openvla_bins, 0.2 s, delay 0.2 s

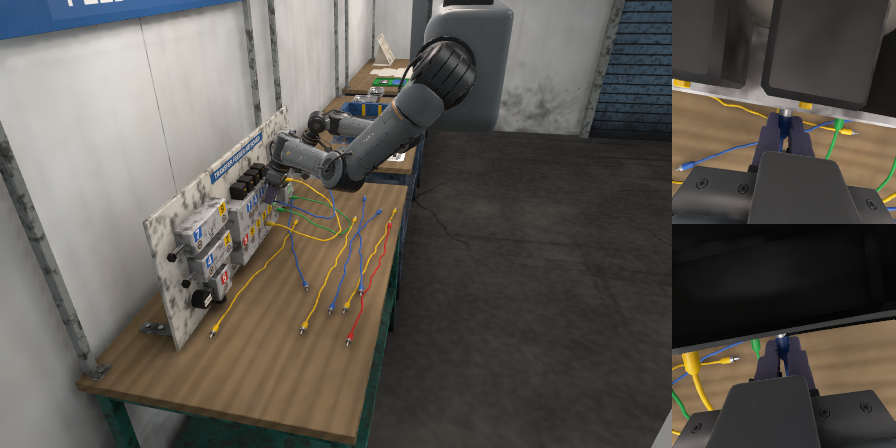R -150 -229 1809, -38 75 54, 23 -49 84, 14. L -224 -86 1517, -33 78 53, 22 -49 85, 14. Base. Camera 871, -2 -87 -49

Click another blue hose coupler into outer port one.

128 128 128 128 128 128 1 128 128 128 128 128 128 1 128 128 128
